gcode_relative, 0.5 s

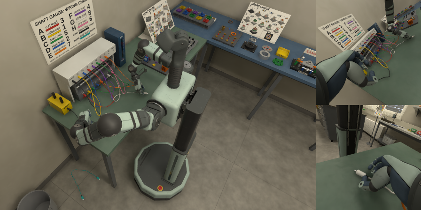R 339 -203 880, -48 -21 -85, -40 92 0, 14, tips 14 21 90, 14 58 92, 5 37 62, -8 34 55. L 393 302 1102, 5 -41 -91, -67 66 -34, 14, tips 14 -21 90, 14 -58 91, 6 -37 62, -8 -34 55. Base. Camera -178 748 2106, 23 -57 -79, -88 -47 8

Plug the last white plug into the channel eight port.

T1 G91 G1 X-6.2 Y-2.2 Z-20.5 A0.0 B0.0 C0.0 S13.6
T2 G91 G1 X0.0 Y0.0 Z0.0 A0.0 B0.0 C0.0 S13.4
